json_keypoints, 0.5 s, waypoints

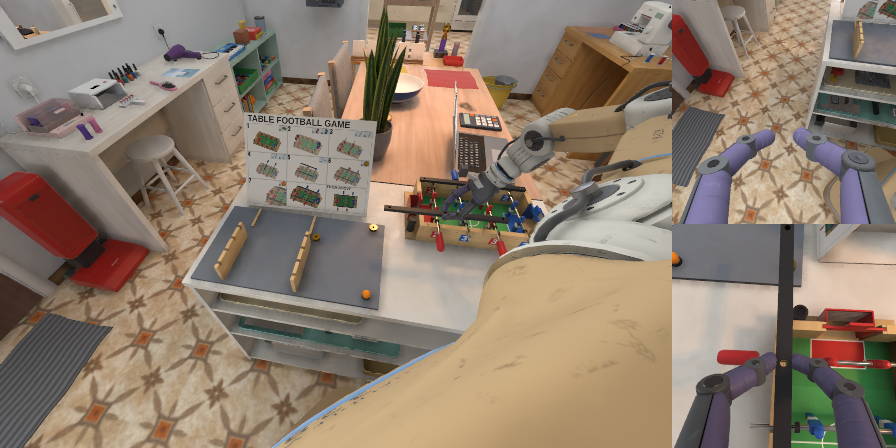R 278 -623 122, 37 34 -86, 66 -75 -1, 9, tips 0 -13 145, 0 12 146. L 406 381 216, 63 -44 -64, -57 -82 0, 17, tips 0 17 146, 0 -17 146. Base. Head -40 48. Camera 77 -52 655, 51 -43 -74, -64 -77 0
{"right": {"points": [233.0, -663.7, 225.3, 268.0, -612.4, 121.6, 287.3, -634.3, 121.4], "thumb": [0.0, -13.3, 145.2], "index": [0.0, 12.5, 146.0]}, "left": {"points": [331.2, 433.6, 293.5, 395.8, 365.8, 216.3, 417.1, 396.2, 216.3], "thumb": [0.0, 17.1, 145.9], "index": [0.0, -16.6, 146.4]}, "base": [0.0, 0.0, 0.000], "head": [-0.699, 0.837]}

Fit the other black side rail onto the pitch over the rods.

{"right": {"points": [149.6, -731.3, 224.0, 188.0, -683.6, 120.3, 201.1, -698.7, 120.2], "thumb": [0.0, 12.1, 131.3], "index": [0.0, -24.6, 122.0]}, "left": {"points": [331.2, 433.6, 293.4, 395.8, 365.6, 216.2, 417.2, 396.3, 216.2], "thumb": [0.0, 17.3, 145.9], "index": [0.0, -16.8, 146.5]}, "base": [-0.1, -0.1, 0.000]}
